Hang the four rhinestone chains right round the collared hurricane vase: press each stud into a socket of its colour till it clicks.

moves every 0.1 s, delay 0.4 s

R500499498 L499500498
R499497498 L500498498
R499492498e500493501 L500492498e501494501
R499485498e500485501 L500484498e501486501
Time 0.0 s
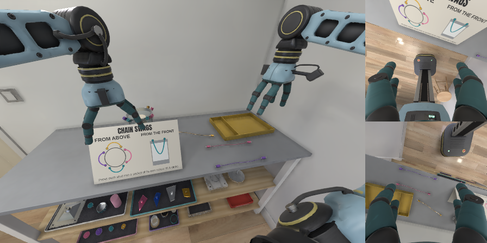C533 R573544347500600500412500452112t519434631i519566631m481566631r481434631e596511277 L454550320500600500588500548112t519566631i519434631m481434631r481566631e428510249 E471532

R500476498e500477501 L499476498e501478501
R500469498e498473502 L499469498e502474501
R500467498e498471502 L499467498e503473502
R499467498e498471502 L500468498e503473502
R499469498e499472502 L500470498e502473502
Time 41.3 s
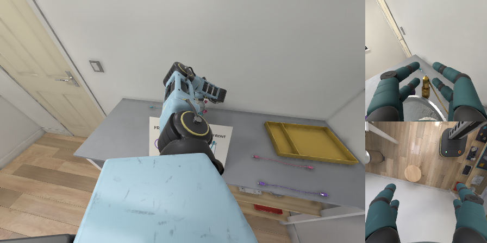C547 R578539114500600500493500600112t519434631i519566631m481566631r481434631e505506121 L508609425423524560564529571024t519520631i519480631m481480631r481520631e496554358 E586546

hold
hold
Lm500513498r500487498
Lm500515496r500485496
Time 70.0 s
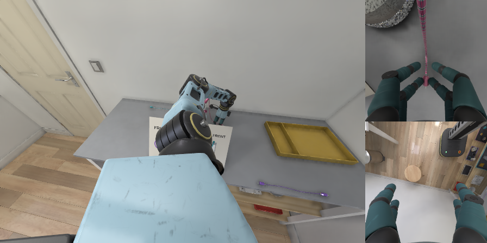C547 R577539114500600500493500600112t519434631i519566631m481566631r481434631e504506121 L564654397498600501553500585020t519518631i519482631m481488633r481512633e511565356 E586546

L504446489487464494500
L497455488486464495500
L491464487485464496500
L488469487484464497500
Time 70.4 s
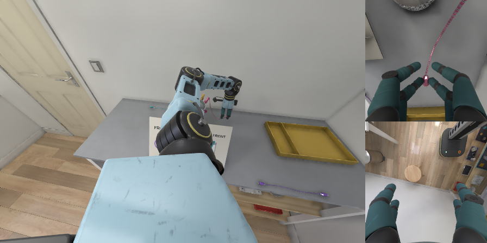C547 R577539114500600500493500600112t519434631i519566631m481566631r481434631e504506121 L569637395505600495528503596020t519518631i519482631m481488633r481512633e506558357 E586546

L486472486483464497500e473486498
L485473486483465498500e473489497
L485474486482465499500
L485474487481466500500
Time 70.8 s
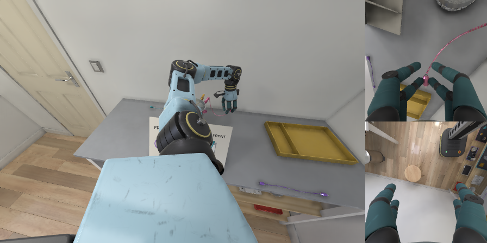C547 R577539114500600500493500600112t519434631i519566631m481566631r481434631e504506121 L569620391516597484484518597019t519518631i519482631m481488633r481512633e499552358 E586546

L486473488479466501500
L486473488478467501500
L487476489478467502500
L486480489477468503500
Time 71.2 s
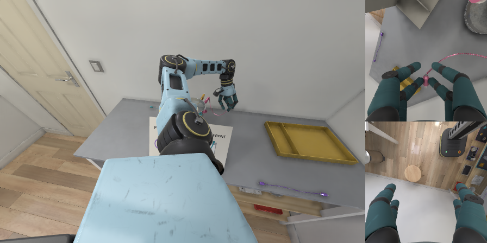C547 R578539114500600500493500600112t519434631i519566631m481566631r481434631e505506121 L566611386526593475449535579019t519518631i519482631m481488633r481512633e490548357 E586546

L485486490476469504500
L484492491476470505500
L484496492475470506500
L483498493475471506500
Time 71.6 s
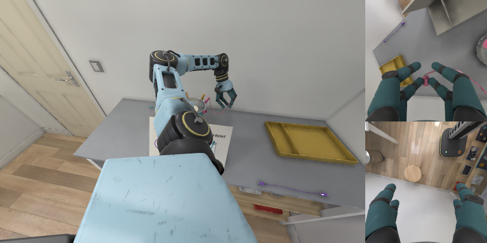C547 R578539114500600500493500600112t519434631i519566631m481566631r481434631e505506122 L562604383535588467428547550019t519518631i519482631m481488633r481512633e483544355 E586546

L483500493474472507500
L483500494473473507500e488500495
L482501494473474508500
L481501495472475509500
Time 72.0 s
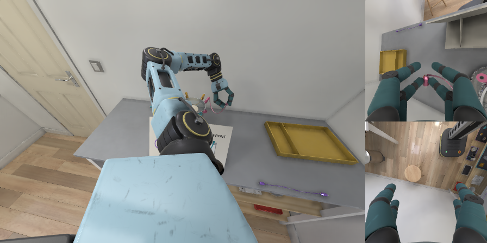C547 R578539114500600500493500600112t519434631i519566631m481566631r481434631e505506122 L558600380543580458414551509019t519518631i519482631m481488633r481512633e478541353 E586546

L479502496471476510500
L477503497471477510500
L476505498473480509500
L476507501477483508500
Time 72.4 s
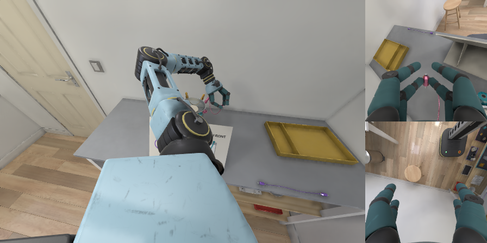C547 R578539114500600500493500600112t519434631i519566631m481566631r481434631e505506122 L552600377552569450415538464019t519518631i519482631m481488633r481512633e474540351 E586546

L477509505483488506500
L480510508489493505500
L485509508494496503500
L490507506
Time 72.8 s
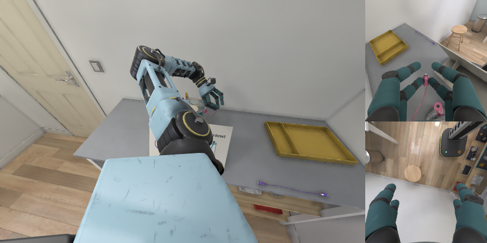C547 R578539114500600500493500600112t519434631i519566631m481566631r481434631e505506121 L545602376559558444425513435019t519518631i519482631m481488633r481512633e472540350 E586546

hold
L497501501
hold
hold
